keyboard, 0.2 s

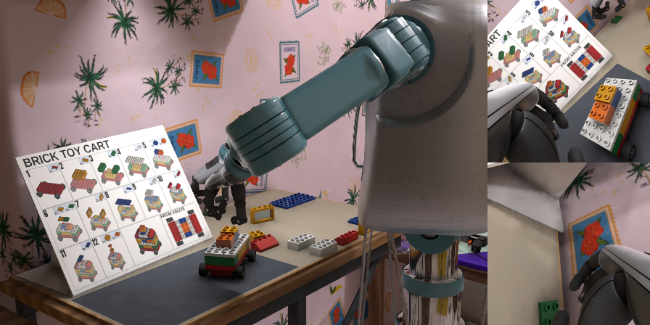R -106 542 1812, -3 96 26, -99 0 -11, 18, tips 17 23 107, 17 70 107, 6 43 74. L -47 449 1357, 0 100 0, 73 0 -68, 17, tips 17 -24 107, 17 -69 108, 6 -44 74. Base. Camera 585, -1 23 97, 100 2 0

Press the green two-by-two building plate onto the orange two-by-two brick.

R> d1 f5 w2 x1
